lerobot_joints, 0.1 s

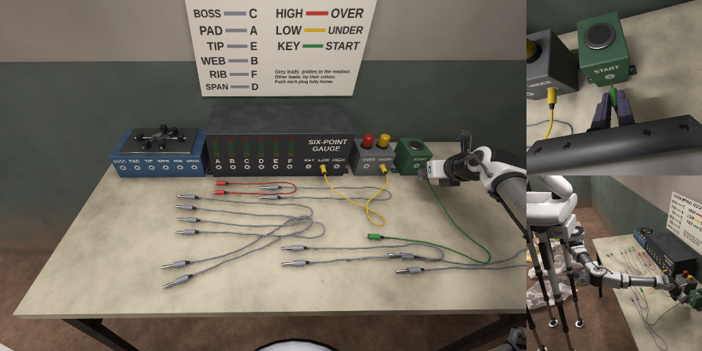R joints 63 90 -96 70 -77 45 -19, 933 -250 855, 63 21 -75, 35 -94 2, 12. Torso joints 575. Base. Head 20 44. Camera 248 28 1371, 68 24 -69, 34 -94 0
{"j1.pos": 63.3, "j2.pos": 90.2, "j3.pos": -95.5, "j4.pos": 70.3, "j5.pos": -76.7, "j6.pos": 44.6, "j7.pos": -19.0, "grip.pos": 11, "t1.pos": 575.4, "forward.pos": 0.0, "left.pos": 0.0, "turn_left.pos": 0.0, "pan.pos": 19.6, "tilt.pos": 43.6}

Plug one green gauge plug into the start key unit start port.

{"j1.pos": 62.0, "j2.pos": 90.1, "j3.pos": -95.8, "j4.pos": 69.1, "j5.pos": -77.0, "j6.pos": 44.2, "j7.pos": -18.3, "grip.pos": 0, "t1.pos": 575.4, "forward.pos": 0.1, "left.pos": 0.0, "turn_left.pos": 0.0, "pan.pos": 19.6, "tilt.pos": 43.6}
